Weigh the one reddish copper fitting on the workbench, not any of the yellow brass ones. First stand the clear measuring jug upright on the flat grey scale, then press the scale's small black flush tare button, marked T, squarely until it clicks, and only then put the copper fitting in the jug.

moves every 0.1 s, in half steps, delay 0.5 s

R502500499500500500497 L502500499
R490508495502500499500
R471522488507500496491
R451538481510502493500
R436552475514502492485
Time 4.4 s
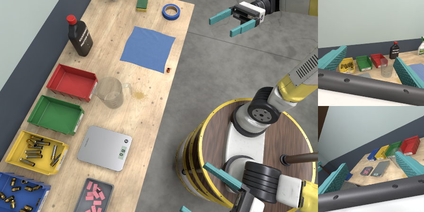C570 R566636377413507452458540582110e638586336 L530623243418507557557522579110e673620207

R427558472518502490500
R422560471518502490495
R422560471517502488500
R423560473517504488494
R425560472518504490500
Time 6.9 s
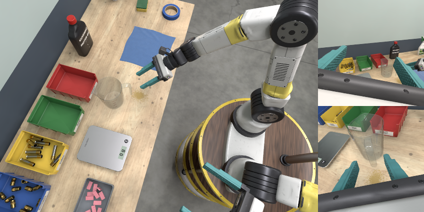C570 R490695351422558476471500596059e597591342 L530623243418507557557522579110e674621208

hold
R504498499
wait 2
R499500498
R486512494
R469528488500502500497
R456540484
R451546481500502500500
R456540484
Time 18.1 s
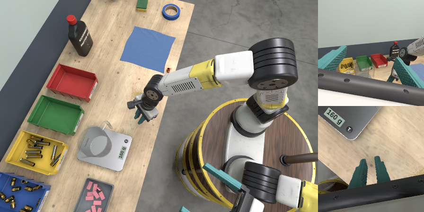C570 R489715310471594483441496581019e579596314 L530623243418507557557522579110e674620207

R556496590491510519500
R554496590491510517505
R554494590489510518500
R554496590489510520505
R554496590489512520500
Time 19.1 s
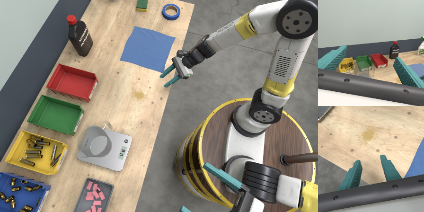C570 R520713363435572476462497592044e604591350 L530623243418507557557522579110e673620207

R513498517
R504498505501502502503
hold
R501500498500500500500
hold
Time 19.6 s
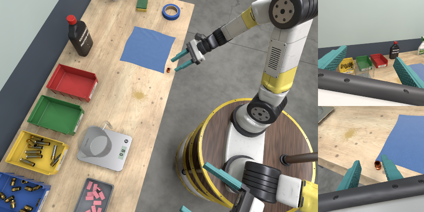C570 R533712384423559477471500596048e605596361 L530623243418507557557522579110e674620207

hold
R502498499
hold
hold
hold
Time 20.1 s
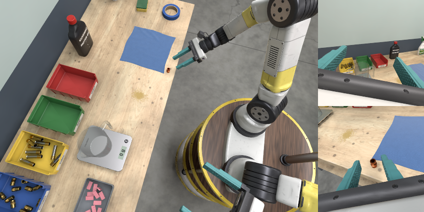C570 R535712387421557477472500596051e605597362 L530623243418507557557522579110e674620207

hold
R501500498
R501500496
hold
R501498498
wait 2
R491520497500500500496
R477540494500500500495
R470546492e453530525
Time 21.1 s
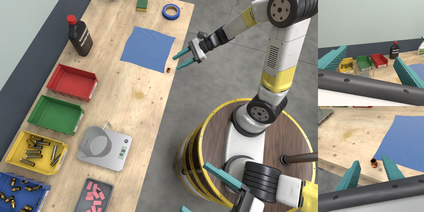C570 R535712386421557477472500596051e605597362 L530623243418507557557522579110e674620207

R472540492
R476532490
R481524493
R490512495
R498502499
hold
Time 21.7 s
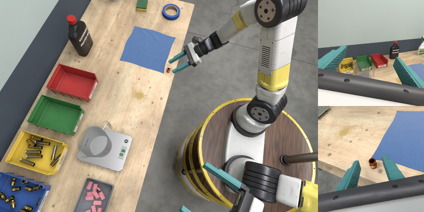C570 R529721385422558477472500596046e598601367 L530623243418507557557522579110e673620207

R502498499500500500460
R501498498500500500460
R501498498500500500460
R502498499500500500462
hold
R502500499
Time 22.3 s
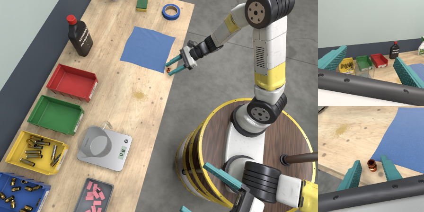C570 R526725384421558477472500596046e593605369 L530623243418507557557522579110e674620208

hold
hold
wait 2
R501476498
R501448496
R495422489502498499500
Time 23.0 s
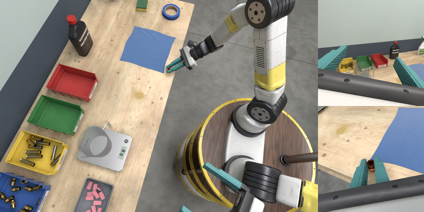C570 R526725384421558477472500596017e593605369 L530623243418507557557522579110e674620207

R485410479503496497500
R472412462505494494500
R464424448504492493500
R454440437505490490500
R447452428507488489500
R446458424509488489500
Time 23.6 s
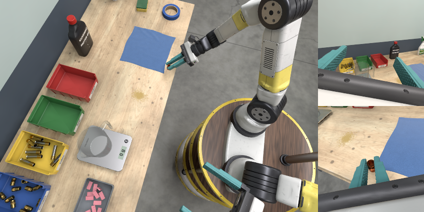C570 R525713383422558477471499596017e599598363 L530623243418507557557522579110e674620208

R446460424507488489500
R446460424507488489500
R446462424507486489500
R446460424507488489500
R446460424507488489500
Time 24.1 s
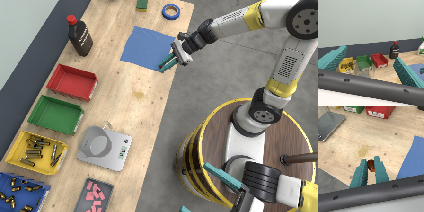C570 R512695366430566474462497593017e609589347 L530623243418507557557522579110e674620207

R447460426509488489500
R447462426509488487500
R445462427507488488500
R445462427507488489500
R446468424507488489500
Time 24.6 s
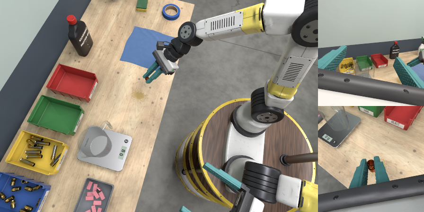C570 R496685345441576471451495587017e608587340 L530623243418507557557522579110e674620208

R445474422507488489500
R443482421507486489500
R442488419507486489500
R443498421509486489500
R443508421509486489500
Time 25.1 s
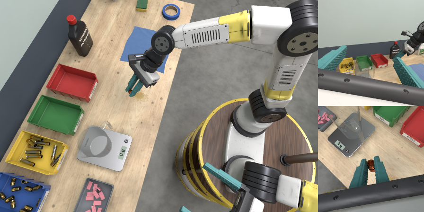C570 R480674325454584471440495580017e596589334 L530623243418507557557522579110e674620208

R441516422507488488500
R444524425507488489500
R448530432508488491500
R454528439506490492500
R468524455504492493500
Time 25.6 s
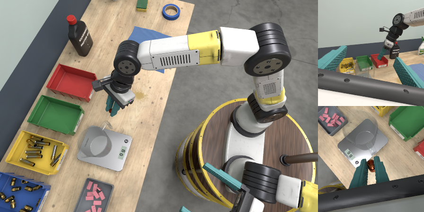C570 R464672303469591474429496571017e575597323 L530623243418507557557522579110e674620208

R479516473503494497500
R490506488
R499500498500500500500
R502498501
hold
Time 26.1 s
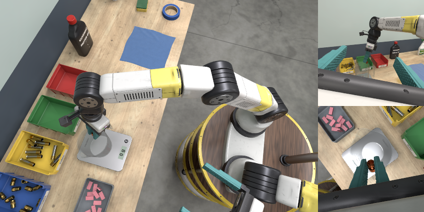C570 R449679284481596478422500563017e551618310 L530623243418507557557522579110e674621208

hold
hold
R505498503
R506496505
hold
R503498503
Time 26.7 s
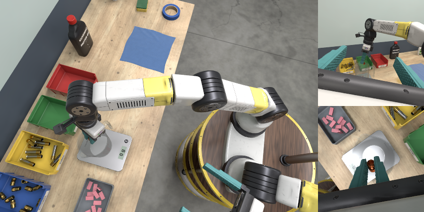C570 R447681281483596478421500561017e546626307 L530623243418507557557522579110e674621208

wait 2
R502520501503500497500
R500546500507500494500
R497570497508500493500
R497580497510500493500
R499584496512500492500
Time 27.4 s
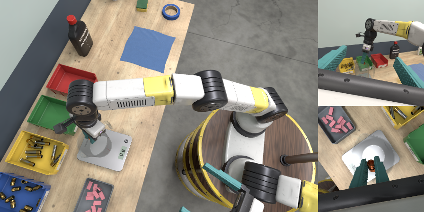C570 R447681281483596478421500561017e546626307 L530623243418507557557522579110e674621208

R499580496512500492500
R499564498508500493500
R500548500505500496500
R500536500
R502528499500500500516
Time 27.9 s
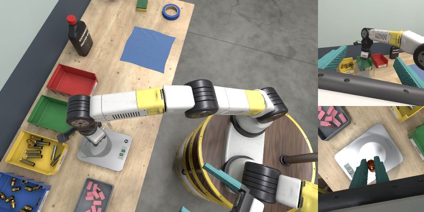C570 R446698281489598486421500561017e541634304 L530623243418507557557522579110e674621208

R502514499
R502504501
hold
hold
hold
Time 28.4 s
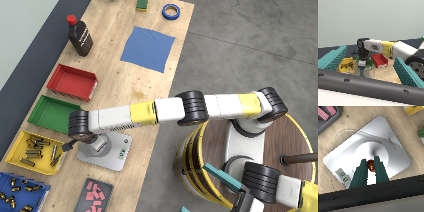C570 R445713280494599492421500561017e537645300 L530623243418507557557522579110e674621208

hold
hold
R504492501
R505470503497500503500
R506444505493500506500
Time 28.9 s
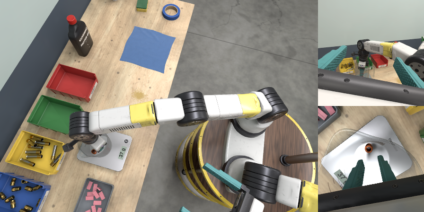C570 R445715280494599492421500561033e537645300 L530623243418507557557522579110e674621208

R507416508488500510500
R509398508484500511500
R512388511484500511500
R515392516484500511516
R527410536481500514500
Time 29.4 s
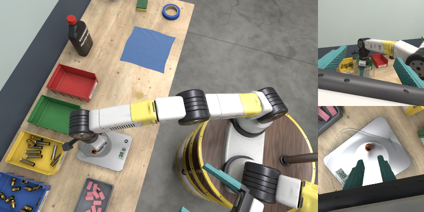C570 R445710280492599490421500561033e537643300 L530623243418507557557522579110e674621208

R544430558480500516534
R559444570478500517500
R562456575477500515540
R560464574481500514527
R554470567483500513516
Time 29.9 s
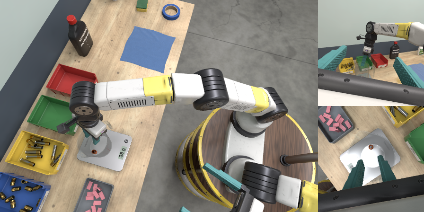C570 R448683283481595476421500561033e546625308 L530623243418507557557522579110e674621208

R543476552486498510500
R529482535491498505500
R515490516494500502500
R507498504
hold
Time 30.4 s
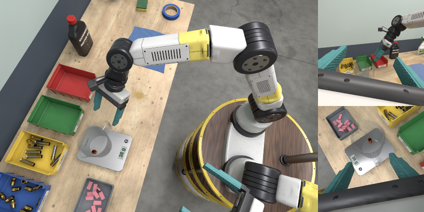C570 R463670302467585459421499562090e570601327 L530623243418507557557522579110e674620207

hold
R502498501
hold
hold
hold
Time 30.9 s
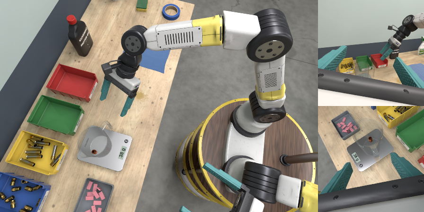C570 R468667309464581453421500561090e579597334 L530623243418507557557522579110e674620207

hold
hold
hold
hold
hold
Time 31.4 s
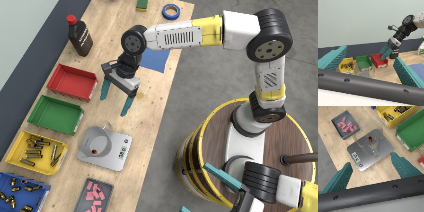C570 R468667309464581453421500561090e579597334 L530623243418507557557522579110e674620208

hold
hold
hold
hold
hold
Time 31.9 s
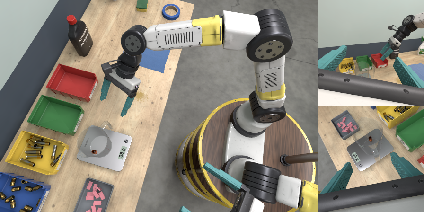C570 R468667309464581453421500561090e579597334 L530623243418507557557522579110e674620208

done
